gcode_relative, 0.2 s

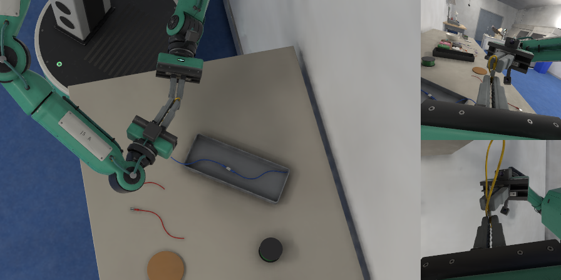R 548 -407 188, -6 100 1, -100 -6 4, 4. L 542 -390 157, 44 -90 -1, -89 -44 10, 4. Camera 947 -979 1703, -17 33 -93, 84 54 4

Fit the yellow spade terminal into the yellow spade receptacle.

T1 G91 G1 X0.4 Y0.3 Z3.0 A0.0 B0.0 C0.0 S0.0
T2 G91 G1 X0.0 Y0.0 Z0.0 A0.0 B0.0 C0.0 S0.0
